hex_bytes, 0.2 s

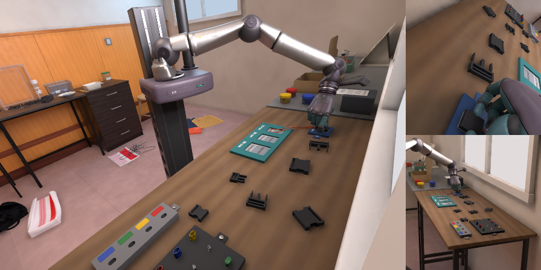R 407 397 694, 0 100 0, -65 0 -76, 11, tips 18 28 106, 18 65 108, 6 45 63, -10 43 56, -22 42 51. Base. Camera 404, -6 46 89, 99 13 0

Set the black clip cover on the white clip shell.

800800800800800800D868057B880F7FB85480F800800800800800800800800800800800800
